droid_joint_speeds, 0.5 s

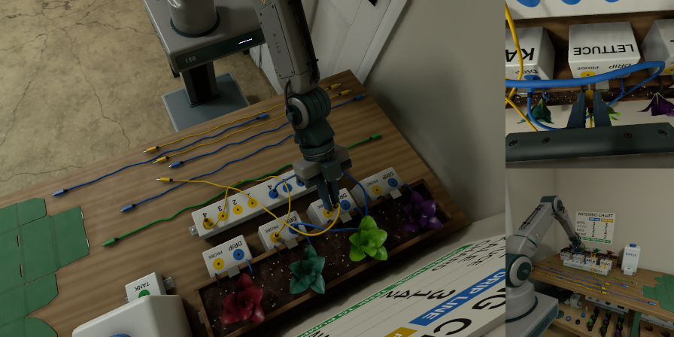R joints -8 46 -5 87 -12 3 16, 800 54 124, 71 1 -70, -2 100 0, 10. Torso joints 458. Camera 891 -186 714, -37 18 -91, 43 90 0

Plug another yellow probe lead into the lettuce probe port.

[-0.01, 0.04, -0.02, 0.02, 0.01, -0.05, 0.01, 1.00, 0.000]
